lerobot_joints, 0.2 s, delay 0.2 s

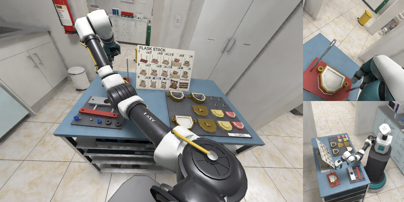R joints 83 11 58 -20 -101 27, 671 -405 1055, -1 -3 -100, 69 -72 1, 19, tips 15 23 125, 15 70 126, 7 43 75, -10 40 66, -21 39 59. Torso joints 225. Base. Head -51 38. Camera 120 -70 1324, 40 -61 -68, -76 -63 11
{"j1.pos": 82.9, "j2.pos": 10.8, "j3.pos": 57.8, "j4.pos": -20.1, "j5.pos": -100.8, "j6.pos": 26.6, "grip.pos": 20, "thumb_x.pos": 14.8, "thumb_y.pos": 22.6, "thumb_z.pos": 124.8, "index_x.pos": 14.9, "index_y.pos": 70.1, "index_z.pos": 125.5, "middle_x.pos": 6.6, "middle_y.pos": 43.4, "middle_z.pos": 74.5, "ring_x.pos": -9.8, "ring_y.pos": 40.4, "ring_z.pos": 65.7, "little_x.pos": -21.5, "little_y.pos": 39.3, "little_z.pos": 59.2, "t1.pos": 225.0, "forward.pos": 0.0, "left.pos": 0.0, "turn_left.pos": 0.0, "pan.pos": -50.6, "tilt.pos": 38.0}

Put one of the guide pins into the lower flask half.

{"j1.pos": 95.4, "j2.pos": 11.2, "j3.pos": 48.7, "j4.pos": -22.8, "j5.pos": -103.4, "j6.pos": 19.5, "grip.pos": 9, "thumb_x.pos": 14.9, "thumb_y.pos": 29.3, "thumb_z.pos": 124.3, "index_x.pos": 15.0, "index_y.pos": 63.0, "index_z.pos": 125.0, "middle_x.pos": 6.4, "middle_y.pos": 43.8, "middle_z.pos": 75.1, "ring_x.pos": -9.8, "ring_y.pos": 40.4, "ring_z.pos": 65.1, "little_x.pos": -20.6, "little_y.pos": 39.5, "little_z.pos": 58.9, "t1.pos": 224.9, "forward.pos": -0.1, "left.pos": 0.1, "turn_left.pos": 0.0, "pan.pos": -50.6, "tilt.pos": 38.0}
